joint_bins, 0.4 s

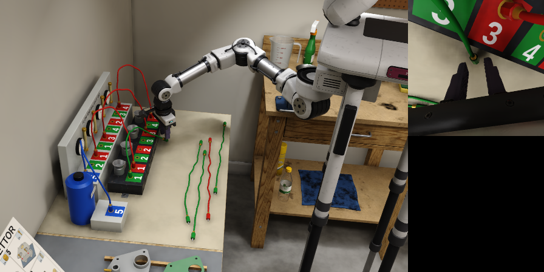R joints 37 102 -110 91 95 -78 -2, 792 9 46, 0 -17 -98, 80 -59 11, 26. Torso joints 660. Base. Camera 166 1473 1087, 25 -80 -55, -94 -33 5

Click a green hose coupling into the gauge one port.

128 122 125 127 122 131 129 60 128 128 128 128
